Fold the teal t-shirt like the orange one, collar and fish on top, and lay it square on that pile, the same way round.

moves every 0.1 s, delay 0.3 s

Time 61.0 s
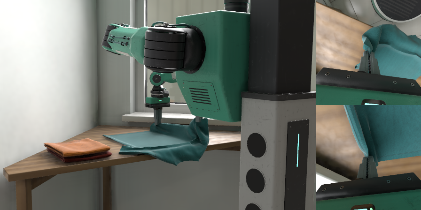C508 R496587705500600500417500445002e585511687 L538573648500600500425500434003e456490608

R489498492 L470501479500514501500e474497481
R490499492 L471505480500513500500e476498481
R491501493 L474509482500513500500e477502482
R491501494e488499497 L477511483499512500500
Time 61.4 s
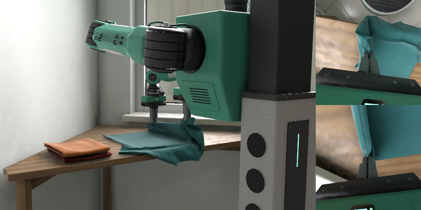C508 R491585702500600500417500444002e581511686 L525571640500600500412500452003e444489600

R493503494 L479514485499510500500
R494503495 L482516487500508500500
R495505496 L486517490500507500500
R496506497 L489517492500506501500
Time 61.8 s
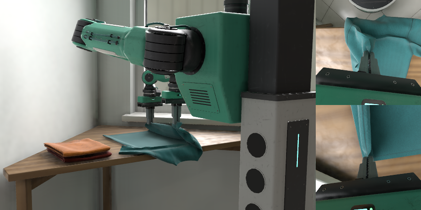C508 R487586700500600500417500445002e578511685 L515576633500600500405500469003e435490593

R497506497 L492517494500504501500
R498505498 L494517495500503500500
R499504498 L496517496500502500500
R500504499 L498515497
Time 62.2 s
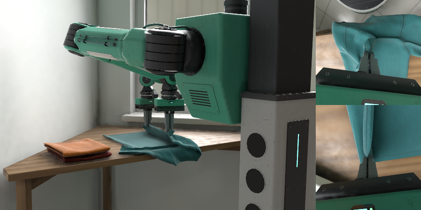C508 R485589698500600500417500445002e576512684 L509583629500600500403499478003e431495590

R501503499 L500509498
hold
hold
hold
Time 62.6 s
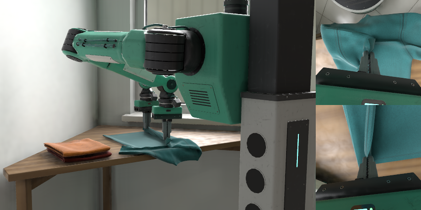C508 R485591698500600500417500445002e575514684 L507590628500600500402499480003e431499590

hold
R500499499
R502498500 L504495502
R505496502 L509488506500499500500e506494506
R507495504 L513485508500497500500e508491508
R507495504 L513486508500496500500e510493509
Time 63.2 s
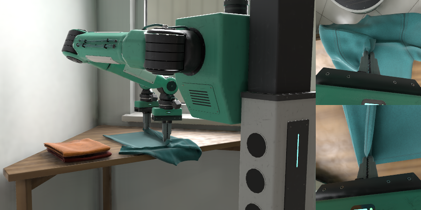C508 R485591698500600500417500445002e575514684 L508589628500600500402500480003e431498590

R506497502 L512489506500497500500
R505497502 L509491505500497500500
R504498501 L507495503501496500500
R503498501 L505497502501496500500
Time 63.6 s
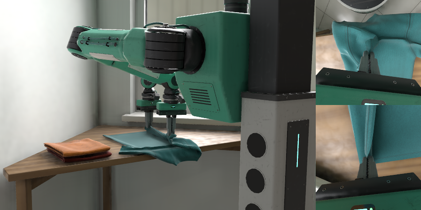C508 R488589700500600500417500445002e578512685 L513584632500600500403499475003e435495594

L503499501
R501500500 L501501500500501500500
R500501499 L499506499500503500500
R499503498 L498511498500503500500
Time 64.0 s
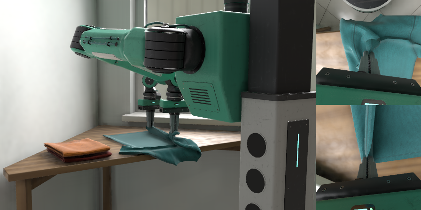C508 R489589700500600500417500444002e579512685 L515583633499600500404500470003e437495595

R499504498 L497514497500503500500
R498505498 L495517495500503500500
R498504498 L495515496500503500500
hold
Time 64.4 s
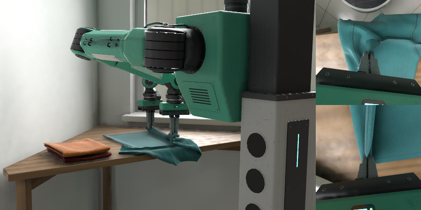C508 R488591700500600500417500445002e578513685 L514587633500600500403500474003e436497595

L500501499
hold
hold
hold
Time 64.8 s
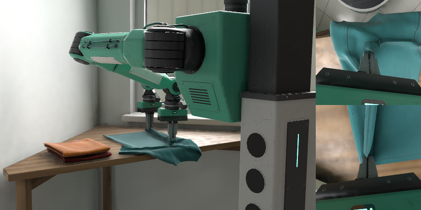C508 R488592700500600500417500445002e578514685 L513591632500600500403500477003e436500595

hold
R499499498500500500516 L499499498500500500515
R498499497500500500528 L498499498500500500527
R496499496 L496499497
R495499495501500500514 L494499497500500500513
R493499494 L492499496e495497495
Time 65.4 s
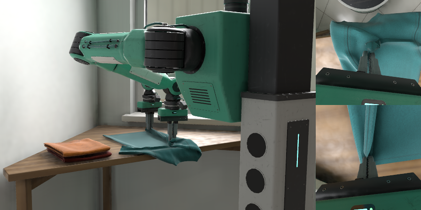C508 R488592700500600500417500445018e577514685 L513591632500600500403500476027e435500594

R491498494500500500512 L490499496500500500512
R490498493 L488499496
R489498492 L487499497
R493499494 L492500497
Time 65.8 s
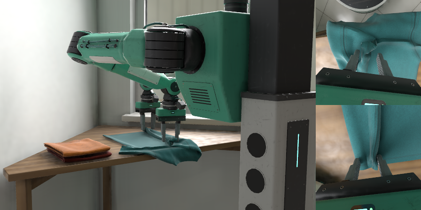C508 R485592698500600500417500445053e575514684 L510591630500600500403500476053e433499592

hold
R501499499 L501499499
hold
hold
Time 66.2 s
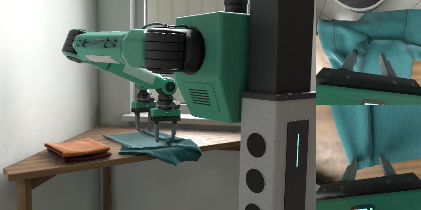C508 R481592696500600500417500445055e572515683 L506591629500600500403500476055e431499590

hold
hold
hold
hold
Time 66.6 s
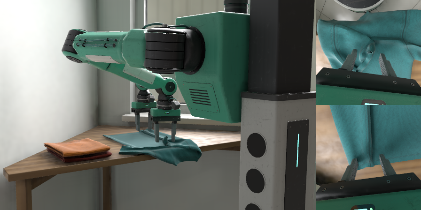C508 R481592696500600500417500445055e572515683 L506591630500600500403500476055e431499590

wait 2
R500491499 L491500495
R499484498 L481500492
R498480497 L477499489
R497482496 L478499489e485496482
R497484496e495491499 L479499489e484494481
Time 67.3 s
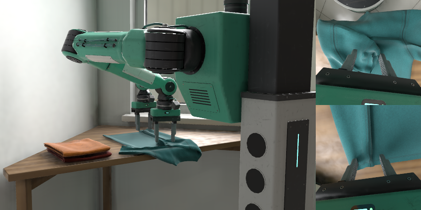C508 R481590696500600500417500445055e572513683 L503591629500600499403499477055e428498587

R496485495 L480499489
R495486494 L481498489
R494488493500500500497 L481498489500500500496
R493489492 L482495489
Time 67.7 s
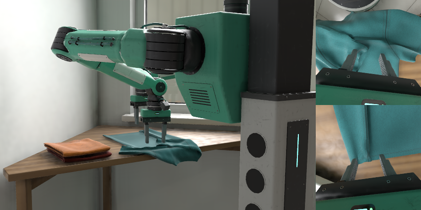C508 R480583694500600500417500445055e571509683 L494591624500600500403500476055e421497579

R491489491 L483492488500500500497
R489489489 L485485487
R487489488500500500496 L485480486500500500496
R485490486 L486477486e490483477
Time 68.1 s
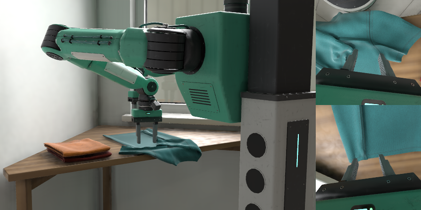C508 R477578692500600500417500445052e569507682 L486590620500600500403500476048e416495570

R484490485 L486476486500500500496
R482491483 L487477487
R481492483500500500496 L488480488
R479492482e478496488 L488484490500502501500
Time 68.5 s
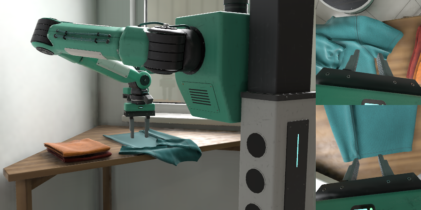C508 R471574686500600500417500445048e563506680 L479582614500600500403500477040e412489560

R478492481 L489487490500503500500
R477493480 L489488491500504500500e496493483
R475494478500500501496 L489488492499504500500
R475496477 L490490493500504501500
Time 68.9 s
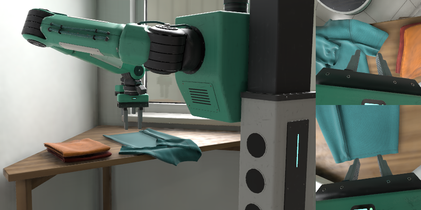C508 R462571679500600500417500445044e554504675 L474574610500600501402500478040e409486550

R476498478 L492493493500504500500
R485498486 L495495496
hold
hold
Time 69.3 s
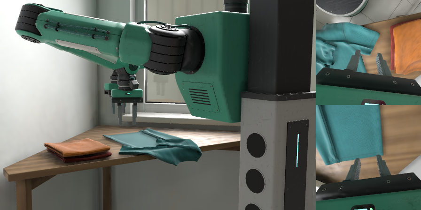C508 R451569670500600500417500445040e544504668 L469570606500600500401500484040e407483543

R502499500
hold
L501499499
R501498500
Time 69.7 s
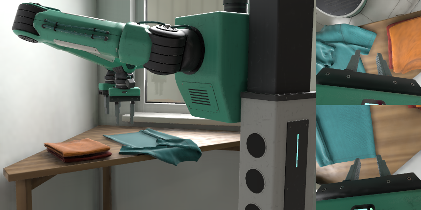C508 R449569668500600500417500445040e543504667 L468569606500600500401500485040e407483543

L502498500
hold
R502499499
hold
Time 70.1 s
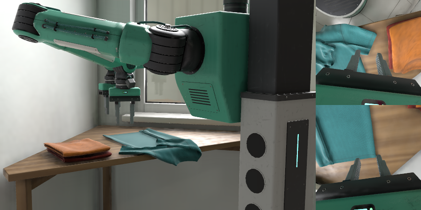C508 R448569668500600500417500445040e542504666 L468569606500600500401500485040e407483543

hold
R500505501 L501506499500501501500
R499511501 L501512498500502501500
R498517502 L500517498500503500500
R497519502 L500519498500504500497
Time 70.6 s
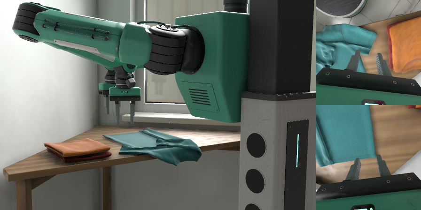C508 R449569668500600500417500445040e542505666 L468569606500600500401500485040e407483543

R497522502 L500522498500505500500
R497523502500500500497 L500523497500505500500
R498524503 L499524497500505500500e500511505
R497524503501500500500e491513489 L499523498500505500500
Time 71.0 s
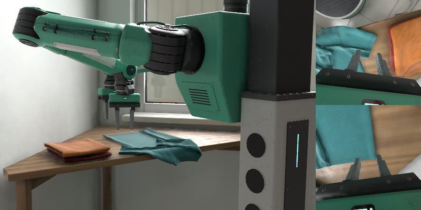C508 R447577668500600500417500445040e540510664 L468577605500600500400500490037e406488544

R497523503e489512488 L500522498500505500500
R498520502 L500521498500504500500
R498517501 L500518498501503501500
R499514502 L500514498501503500500
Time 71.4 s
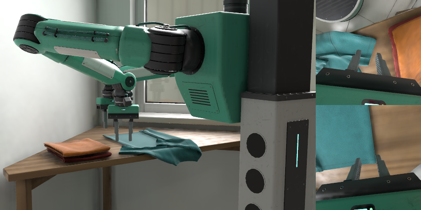C508 R445587670500600500417500445037e537515660 L467587604500600500400500498037e406493546

R500507501 L500507499500502500500
hold
hold
hold
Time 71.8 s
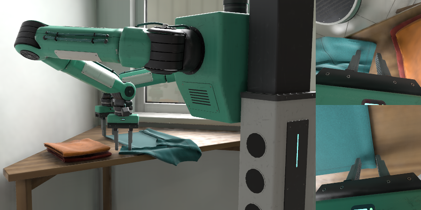C508 R444594671500600500417500445037e535519658 L466594604500600500400500503037e406497547

hold
hold
R502499500 L501499500
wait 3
R501502500 L501503500
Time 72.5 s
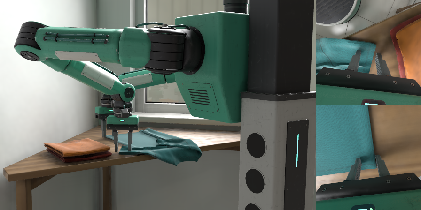C508 R444595671500600500417500445037e535519658 L466595604500600500400500503037e406497547

R502505500500500500493 L501505500500500500493
L502504500
hold
hold
R502501500500500500494 L501502499500500501494
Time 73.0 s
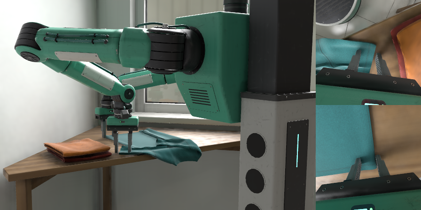C508 R444596671500600500417500445030e535520657 L466596604500600500400500503030e406497548

L502501499
R503500501499500500494 L503501499500500500494
R504500501 L504502500
R505501502500500501494 L505502500500500500494
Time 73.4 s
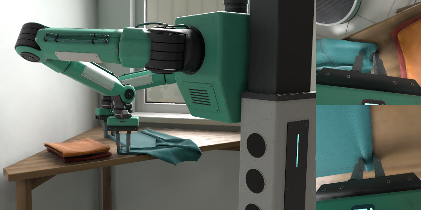C508 R444596671500600501417500445023e535520657 L467596604500600500400500503024e406497548

R505501502 L506501499
R505501502500500500496 L505501499500500501496
R504501502 L505502499
R504501501 L504502499
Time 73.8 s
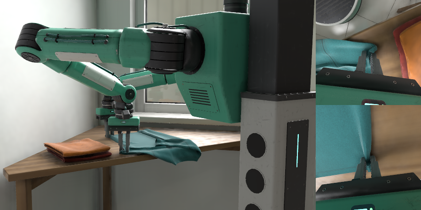C508 R445596672500600500417500445012e536520659 L468596604500600500400500503012e406498549

hold
hold
hold
R502501501500500500495 L503502500499500500495
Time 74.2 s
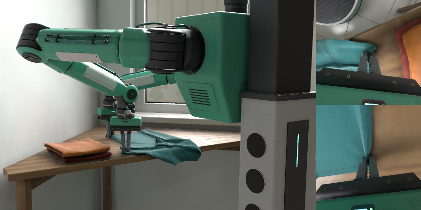C508 R446596672500600500417500445006e537520660 L469596604499600501400499503006e407498550

R503501501
L503502499500500500500
hold
L501502499
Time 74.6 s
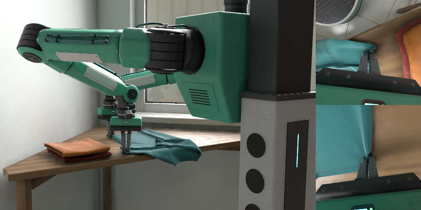C508 R446596672500600500417500445003e537520660 L470596604499600500400499503003e407498550

hold
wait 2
R502499501 L502496500
R503496501 L502491500500499500500
R503494501 L504487501500498500500
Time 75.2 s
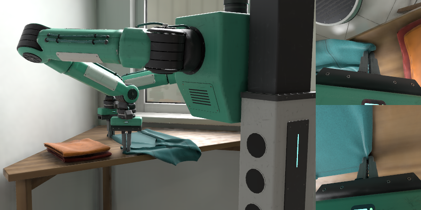C508 R446596672500600500417500445003e537520660 L470596604500600500400500503003e407498550

R503492500 L506484502500497500500
R504492500 L508482504500496500500e503489506
R505492502 L509482505500494500500
R506492503 L512482507500491500500
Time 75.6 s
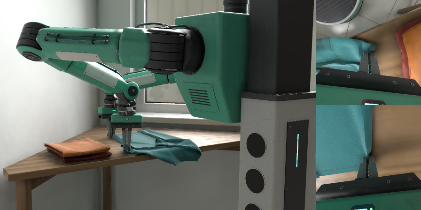C508 R447594673500600500417500445003e538519661 L471591604500600500400500500003e407496550

R506491503 L515482509500489500500
R507491503 L518482511500488501500
R508491504 L520483512500486500500
R510492505 L522485514500484500500
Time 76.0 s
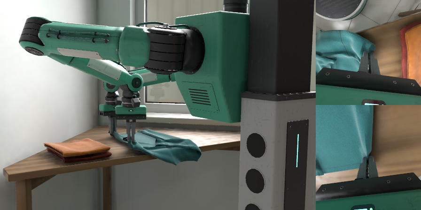C508 R449591674500600500417500445003e540517663 L475584607500600500401500488003e409492554

R510493505e506494506 L523486515500482500500e514494526
R510494505 L525488516500481500500e516494528
R511494506 L527491516500481500500
R511496506 L527494517500480500500
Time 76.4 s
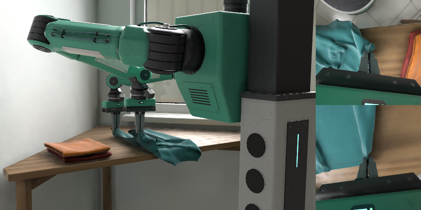C508 R452588676500600500417500445003e544515667 L484578613500600500406500466003e413489563

R511497506 L527496517500480500500
R510499505 L526499516500481500500
R510499505 L525502515501482500500
R510500505 L523505514501483500500
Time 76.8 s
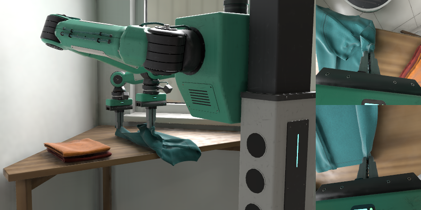C508 R456587679500600500417500445003e548514670 L495575620500600500420500441003e420488575

R509501504 L521507513500484500500e516505521
R507503504 L518509511500486500500
R506504503 L515511510501489500500
R505504502 L512512507501491500500
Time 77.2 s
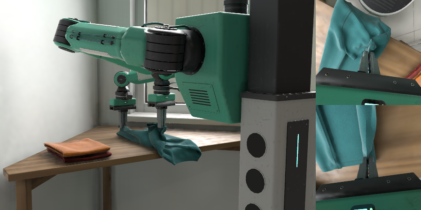C508 R459587681500600500417500445003e551514672 L504577626500600499437499422003e427490585

R504504502 L510512506500492500500
R504504501 L508513504500494500500
R503504501 L506513503500496500500
R502503500 L504512501
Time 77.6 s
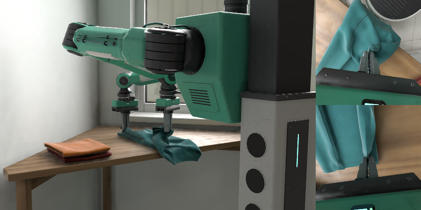C508 R461589682500600500417500445003e553515673 L509582630500600500449500414003e432494591

R501503500 L502511500500499500500
R501502499 L501507500501499500500
hold
L500499499
